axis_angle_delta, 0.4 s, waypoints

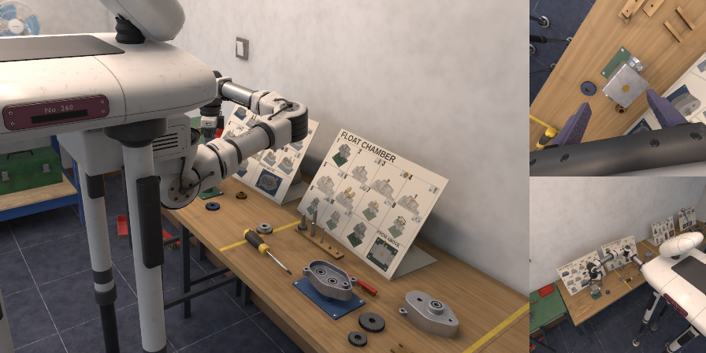R 567 383 167, 0 0 -100, 59 81 0, 84. Base. Camera -163 -848 753, 56 71 -43, 80 -60 6

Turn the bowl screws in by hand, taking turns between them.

position: 0.0 1.8 -0.5; rotation: 0.00 0.00 1.00 32.0
base: 0.0 0.0 0.0
